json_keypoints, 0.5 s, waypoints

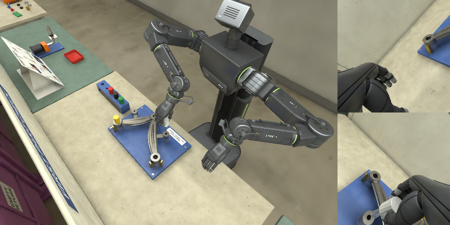R 489 77 187, 1 -1 -100, 99 15 1, 22, tips 13 20 104, 18 55 106, 4 55 106, -10 48 102, -23 75 92. L 439 349 180, 0 0 -100, -100 -1 0, 52, tips 13 -7 105, 18 -71 106, 3 -72 106, -10 -72 102, -23 -74 92. Base. Camera 804 594 991, -35 -53 -77, -84 55 -1
{"right": {"points": [487.5, 78.4, 307.0, 467.8, 73.8, 186.9, 509.4, 80.3, 187.2], "thumb": [13.0, 20.1, 104.4], "index": [17.7, 54.7, 105.7], "middle": [3.6, 54.9, 106.0], "ring": [-10.2, 47.9, 102.0], "little": [-23.4, 74.8, 91.8]}, "left": {"points": [438.7, 349.3, 299.7, 402.7, 348.6, 179.7, 475.1, 349.1, 179.8], "thumb": [12.6, -6.5, 104.5], "index": [17.9, -71.3, 105.6], "middle": [3.1, -71.7, 105.7], "ring": [-10.4, -71.8, 102.3], "little": [-23.4, -74.0, 91.6]}, "base": [0.0, 0.0, 0.000]}

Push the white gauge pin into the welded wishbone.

{"right": {"points": [488.1, 78.6, 278.3, 476.6, 74.5, 158.2, 503.3, 78.6, 158.5], "thumb": [14.8, 42.5, 97.6], "index": [16.9, 40.6, 100.8], "middle": [4.0, 46.7, 102.9], "ring": [-10.2, 48.3, 101.8], "little": [-23.3, 75.3, 91.9]}, "left": {"points": [438.7, 349.2, 299.7, 402.6, 348.6, 179.7, 475.1, 349.2, 179.8], "thumb": [12.7, -7.2, 104.5], "index": [17.9, -72.1, 105.5], "middle": [3.2, -72.1, 105.6], "ring": [-10.4, -71.3, 102.3], "little": [-23.5, -73.7, 91.3]}, "base": [0.1, 0.1, 0.000]}
